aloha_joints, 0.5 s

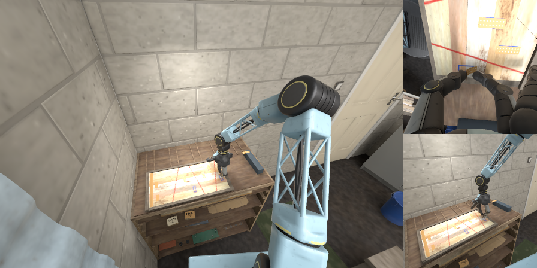R joints 24 44 35 112 -39 40 25, 654 34 71, -6 -1 -100, 98 20 -6, 12, tips 0 -19 176, 30 124 157, 0 16 178, -30 125 157. Torso joints 571. Base. Camera 27 198 886, 79 -4 -61, -5 -100 0
[0.413, 0.771, 0.610, 1.948, -0.676, 0.706, 0.428, 0.08, 0.000, -0.019, 0.176, 0.030, 0.124, 0.157, 0.000, 0.016, 0.178, -0.030, 0.125, 0.157, 0.571, 0.000, 0.000, 0.000]

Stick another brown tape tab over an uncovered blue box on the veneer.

[0.399, 0.817, 0.619, 1.876, -0.629, 0.834, 0.387, 0.09, 0.000, -0.020, 0.176, 0.030, 0.125, 0.157, 0.000, 0.016, 0.178, -0.030, 0.125, 0.157, 0.571, 0.000, 0.000, 0.000]
